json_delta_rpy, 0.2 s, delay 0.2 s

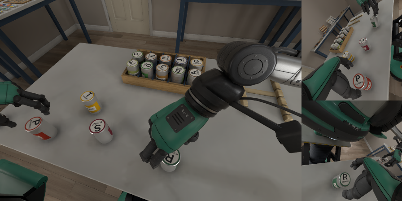R 250 24 933, 2 2 -100, -71 71 1, 74, tips 15 3 124, 24 92 125, 7 91 125, -10 40 66, -21 40 59. L 233 436 931, 2 0 -100, -73 68 -1, 74, tips 15 -2 125, 24 -91 125, 6 -91 125, -10 -40 66, -21 -39 60. Base. Head 17 43. Camera 152 24 1245, 57 21 -79, 29 -96 -5

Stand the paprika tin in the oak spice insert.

{"left": {"rotation": {"roll": 0.0, "pitch": -0.1, "yaw": -0.2}}}
